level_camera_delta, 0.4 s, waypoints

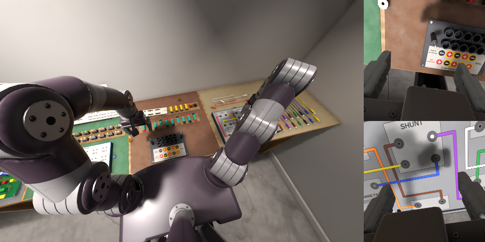R 434 626 457, 0 100 0, 98 0 22, 94. L -210 539 279, 0 100 0, 98 0 22, 94. Base. Camera 738, 0 85 52, 100 0 0

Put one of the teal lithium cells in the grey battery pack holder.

R462500499500500500460 L498507505502524493445 B500500500
